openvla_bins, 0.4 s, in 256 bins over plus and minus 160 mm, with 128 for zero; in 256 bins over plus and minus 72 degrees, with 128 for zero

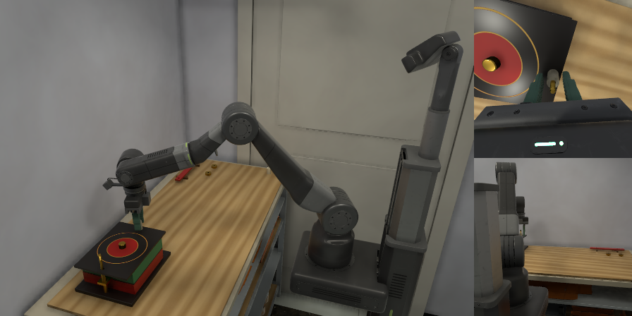R -328 218 1307, 0 90 43, 0 -43 90, 32. Base. Camera 896, 0 -90 -43

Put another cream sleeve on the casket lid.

128 115 122 128 128 128 92 128 128 128
